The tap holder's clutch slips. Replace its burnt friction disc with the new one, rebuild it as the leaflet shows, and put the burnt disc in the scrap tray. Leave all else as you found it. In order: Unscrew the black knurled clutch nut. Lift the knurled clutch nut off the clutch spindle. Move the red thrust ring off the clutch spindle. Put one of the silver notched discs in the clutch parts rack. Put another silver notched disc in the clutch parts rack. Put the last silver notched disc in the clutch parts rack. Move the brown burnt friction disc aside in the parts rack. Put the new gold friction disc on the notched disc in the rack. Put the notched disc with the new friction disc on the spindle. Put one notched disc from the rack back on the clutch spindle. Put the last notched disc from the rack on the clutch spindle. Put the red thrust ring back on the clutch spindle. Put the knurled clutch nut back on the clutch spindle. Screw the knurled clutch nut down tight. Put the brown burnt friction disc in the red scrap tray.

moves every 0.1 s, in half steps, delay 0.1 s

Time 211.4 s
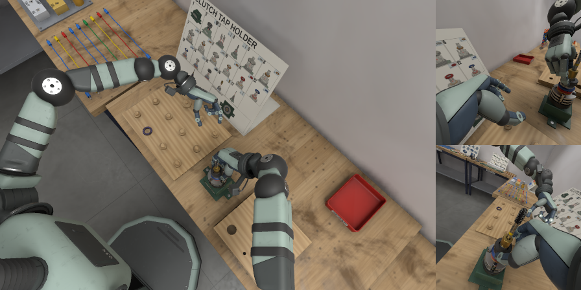C568 R496678304457588481460500592017t512519604i512559605m505538553r492537547e519619221 L490677345511571430401501485031t513491604i513430605m506464562r492466556e396629343

R499496488500618502500
R497496488500618502500
R494496491502604500500
R492496494500590498500
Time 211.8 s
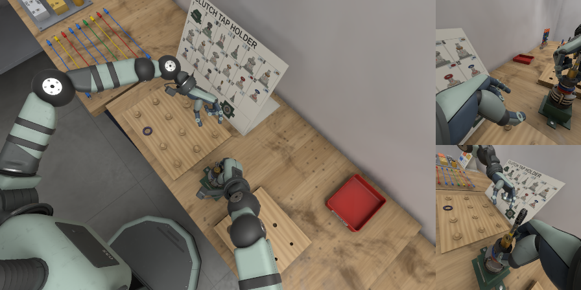C568 R496678303456588519542501591017t511519604i512559605m505538553r492537547e521620204 L490677345511571430401501485031t513491604i513430605m506464562r492466556e396629343

R491496496500584500500
R491498496500580500500
R491498496500580500500e414422623
R491498498500584500500e396436633
